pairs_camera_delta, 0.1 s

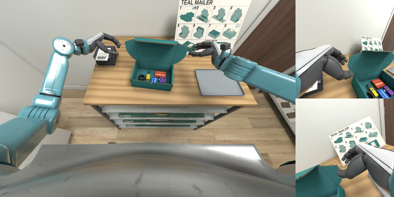R 225 -237 510, -75 -25 62, 56 -73 38, 35, tips 15 22 125, 21 72 125, 4 72 125. L -158 -255 534, 81 23 53, -9 96 -28, 35, tips 15 -22 125, 21 -72 125, 4 -72 125. Base. Head 0 62. Camera 526, 0 -47 -88

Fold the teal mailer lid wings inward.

R: position x=+0 y=+0 z=+0 rotation rx=+0.0 ry=+0.1 rz=+0.0 grip=+1 thumb thumb_x=+0 thumb_y=+0 thumb_z=+0 | L: position x=+4 y=-12 z=+2 rotation rx=-3.7 ry=+0.5 rz=-8.8 grip=-1 thumb thumb_x=+0 thumb_y=+0 thumb_z=+0 index index_x=+0 index_y=+0 index_z=+0 middle middle_x=+0 middle_y=+0 middle_z=+0
